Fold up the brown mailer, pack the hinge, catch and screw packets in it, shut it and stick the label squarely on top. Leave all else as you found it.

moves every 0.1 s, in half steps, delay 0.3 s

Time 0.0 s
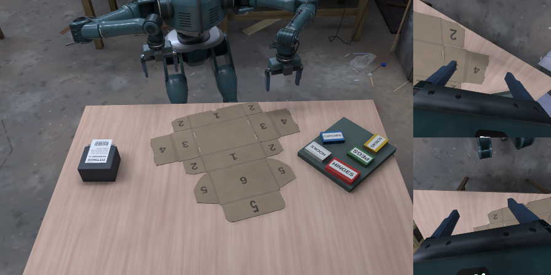C546 R440738575500600500598500522110e369695592 L560747554500600500598500522110e589701622

hold
R500494500 L500494500
R500480500e500482500 L500480500e500482500
R500464500e500464500 L500464500e500464500
R500452500e500454500 L500452500e500454500
R500450500e500454500 L500450500e500454500
R500454500e500456500 L500452500e500456500
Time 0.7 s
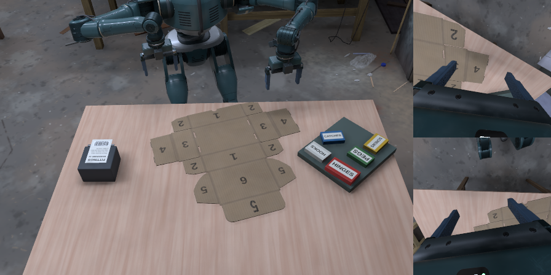C546 R440735575500600500598500522110e369694592 L560744554500600500598500522110e589699622

R500464500e500460500 L500464500e500460500
R500480500e498470500 L500480500e502470500
hold
hold
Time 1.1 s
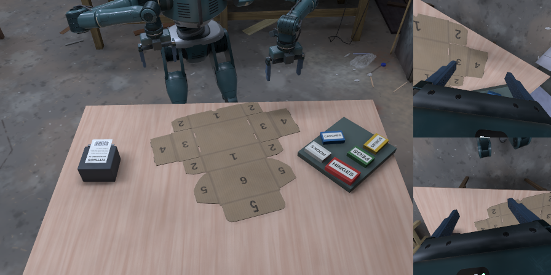C546 R440725575500600500598500522110e369684592 L560734554500600500598500522110e589689622

hold
hold
hold
B504499501
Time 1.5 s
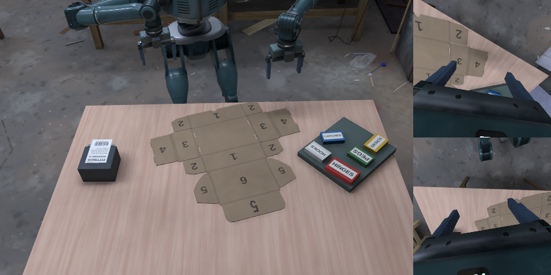C546 R440724575500600500598500522110e369680592 L560732554500600500598500522110e589686622

B516496502
B531492504
B544489506
B552487507
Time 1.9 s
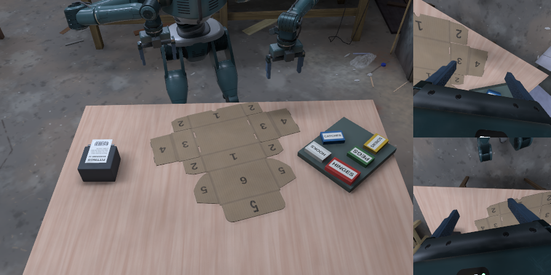C546 R440723574500600500598500522110e369680591 L561732553500600500598500522110e590686622

B556486507
B555486507
B548488507
B537491505
